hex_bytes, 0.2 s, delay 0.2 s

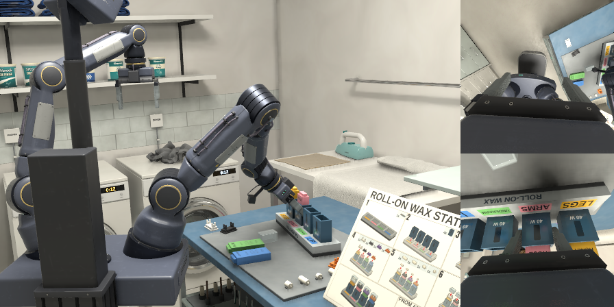R 205 528 1631, 65 75 15, -23 0 97, 60. L -309 164 1690, 0 100 0, 100 0 -6, 110. Base. Camera 622, -1 20 98, 100 4 0

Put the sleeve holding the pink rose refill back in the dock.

8067FD80B7EB802812522800800800800800800000800800800
